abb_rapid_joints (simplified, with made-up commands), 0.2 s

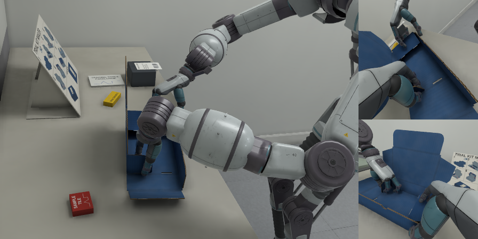R joints 62 41 -69 115 23 -56 77, 641 17 70, 5 41 -91, 99 10 10, 51, tips 21 11 153, 23 111 155, 8 54 93. L joints 55 37 -35 85 71 -80 -65, 723 245 22, 12 15 -98, -6 99 14, 19, tips 21 -53 151, 31 -70 151, 6 -114 148. Torso joints 510. Base. Camera 820 1203 772, -16 -85 -50, -99 13 10
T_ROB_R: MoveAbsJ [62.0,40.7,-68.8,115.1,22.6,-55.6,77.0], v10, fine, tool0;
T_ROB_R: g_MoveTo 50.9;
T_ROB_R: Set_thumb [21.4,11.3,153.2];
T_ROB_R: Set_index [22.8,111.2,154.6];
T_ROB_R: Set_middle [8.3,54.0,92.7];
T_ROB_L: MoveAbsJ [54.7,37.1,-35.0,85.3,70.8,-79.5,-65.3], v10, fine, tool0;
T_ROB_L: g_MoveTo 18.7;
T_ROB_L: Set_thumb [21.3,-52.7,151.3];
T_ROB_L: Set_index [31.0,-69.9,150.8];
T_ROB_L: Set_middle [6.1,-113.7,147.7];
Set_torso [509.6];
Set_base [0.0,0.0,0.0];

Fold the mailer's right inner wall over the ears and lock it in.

T_ROB_R: MoveAbsJ [67.7,43.8,-73.9,112.6,33.2,-47.1,62.6], v150, fine, tool0;
T_ROB_R: g_MoveTo 49.4;
T_ROB_R: Set_thumb [21.0,9.8,153.2];
T_ROB_R: Set_index [20.2,104.0,154.6];
T_ROB_R: Set_middle [8.3,54.0,92.3];
T_ROB_L: MoveAbsJ [55.4,36.5,-36.5,83.7,68.8,-80.0,-65.1], v60, fine, tool0;
T_ROB_L: g_MoveTo 3.9;
T_ROB_L: Set_thumb [21.1,-67.6,145.4];
T_ROB_L: Set_index [30.3,-62.5,149.0];
T_ROB_L: Set_middle [6.1,-114.2,150.7];
Set_torso [507.7];
Set_base [-0.1,0.0,0.0];
